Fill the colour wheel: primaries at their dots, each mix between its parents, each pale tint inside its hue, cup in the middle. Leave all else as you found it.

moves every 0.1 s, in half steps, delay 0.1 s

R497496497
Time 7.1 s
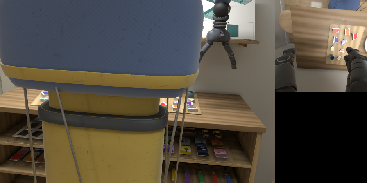C516 R598559571500600499401500514152t500408677i515590678m485590678e648392516

B500503500
B498510500
B496519500
R492496499 B494529500
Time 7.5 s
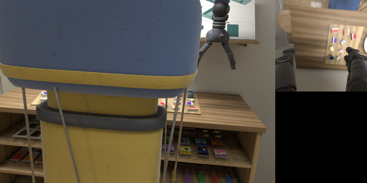C516 R595560571499600499401499514152t500408677i515590678m485590678e644392516

B493539500
B492547500
B490554500
B489561500
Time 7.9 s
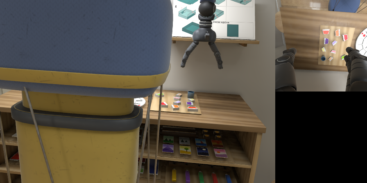C516 R575559570500600499401500514152t500408677i515590678m485590678e625392516

B488566500
B487569500
B487570500
B487571500
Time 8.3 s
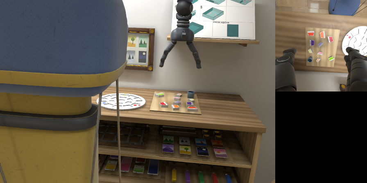C516 R546559569500600499401500514152t500408677i515590678m485590678e597392515

B487571500
B488567500
B489562500
B489557500
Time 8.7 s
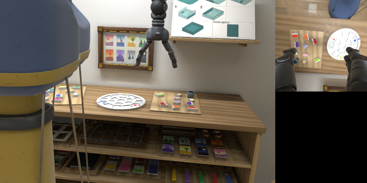C516 R518559568500600499401500514152t500408677i515590678m485590678e569393513

B490550500
B492542500
B494533500
B496524500
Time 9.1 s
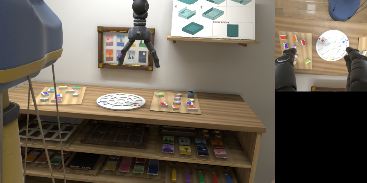C516 R500559567500600499401500514152t500408677i515590678m485590678e550393512

B498514500
hold
hold
hold
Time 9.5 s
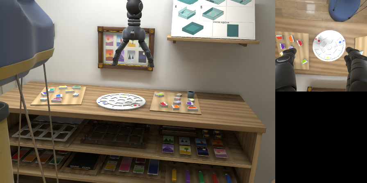C516 R497560567500600499401500514152t500408677i515590678m485590678e547393512

hold
hold
hold
hold
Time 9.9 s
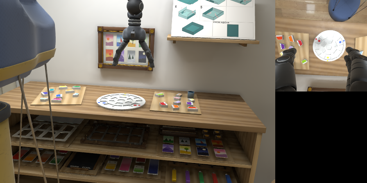C516 R496559567500600499401500514152t500408677i515590678m485590678e546392513

hold
hold
hold
hold
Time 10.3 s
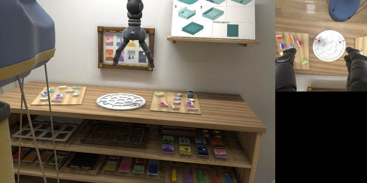C516 R496559567500600499401500514152t500408677i515590678m485590678e547393512

hold
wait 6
R501498494502498499500t500507500i500493500m500493500
R510502490502496499500t500512500i500488500m500488500
R528512474502492499500t500511500i500489500m500489500
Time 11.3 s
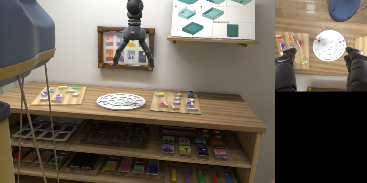C516 R497559566500600500401500513151t500413677i515586679m485586679e547393511

R548522461500488500500t500509499i500490499m500490499
R563528448500484500500t500507499i500489499m500489499
R574532442500480500500t500506500i500489500m500489500
R576534438500478500500t500506500i500488500m500488500
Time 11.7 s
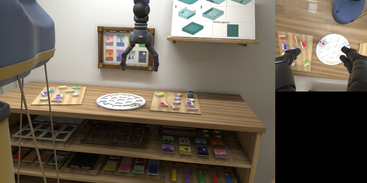C516 R508565558500600500400500504123t500425676i515570678m485570678e556398500

R574534439502478499500t500507500i500488500m500488500
R575534441500480497500t500508500i500488500m500488500
R574532442500480497500t500508500i500488500m500488500
R568530447499482498500t500509500i500488499m500488499e529524437
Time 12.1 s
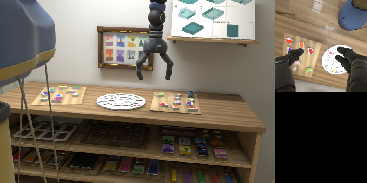C516 R524573546499600500401499488100t500434677i515556678m485556678e565405483

R556526454499484498500t500509500i500488494m500488494e520520452
R537516470499490498500t500509500i500488488m500488488e513514471
R519506485500494497500t500510500i500487484m500487484
R506498495t500510499i500489488m500489488
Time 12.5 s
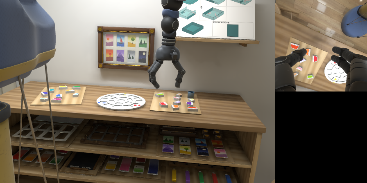C516 R535578538499600500402499478073t500444677i515539669m485539669e568407476

Rt500512492i500491494m500491494
Rt500512486i500498498m500498498
Rt500512484i500497500m500497500
Rt500511489i500498500m500498500
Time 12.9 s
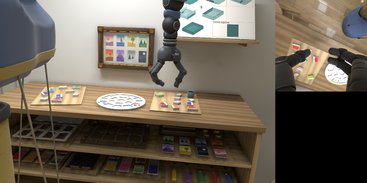C516 R535578538500600500403500478047t500460666i515530660m485530660e568407476

Rt500508495
R496496498t500499504i500496499m500496499
R495494497t500496502i500499500m500499500
Rt500499499
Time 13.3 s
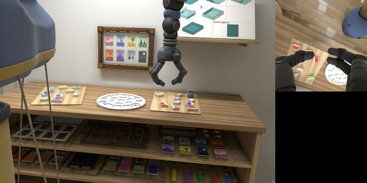C516 R535578537500600500403500478038t500467661i515527660m485527660e568407476

R496496498t500502497i500501500m500501500
Ri500501500m500501500
Rt500503499
Rt500503500
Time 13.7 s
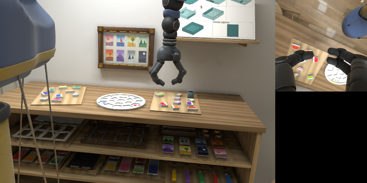C516 R535577537500600500403500478037t500468659i515528660m485528660e568407476

R499496498
R500496497
R500496497
R502496496500502500500
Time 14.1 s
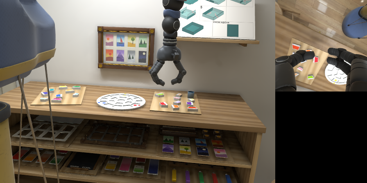C516 R535577537500600500403500478035t500470659i515528660m485528660e568407475

R505494496
R506494495
R506494495502502499500
R509494495
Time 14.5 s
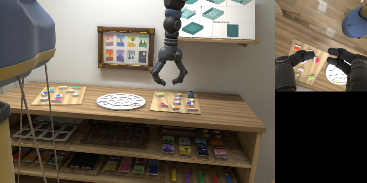C516 R537577537500600500402500479035t500470659i515528660m485528660e569407473

R511494494502502499500
R511492494500504497500
R511492494
R512492493502504499500
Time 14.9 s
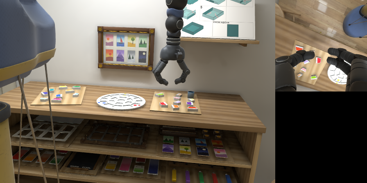C516 R540576536501600501402501481035t500470659i515528660m485528660e569406471

R515494490502504499500e508512472
R517492489e507512476
R515492490500504497500e506510479
R515492490e507508476
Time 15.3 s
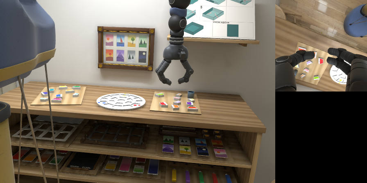C516 R543575534502600501401502484035t500470659i515528660m485528660e570407466

R514494489502504499500e507510476
R517492489502506499500e507508474
R518494488e507510474
R518494488502504499500e505512475
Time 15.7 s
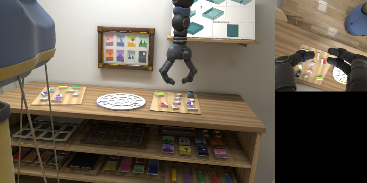C516 R547574532503600502401503487035t500470659i515528660m485528660e571408460

R517494486502506499500e507512471
R517494486502506499500e507514471
R516496484502506499500e507518471
R516496484500506497500e507518471
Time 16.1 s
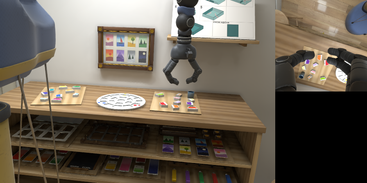C516 R551574529503600503400503491035t500470659i515528660m485528660e572409454

R517496486502506499500e506518472
R516498484500506500500e507520471
R513500484500506500500e509522470
R513500484e509522470
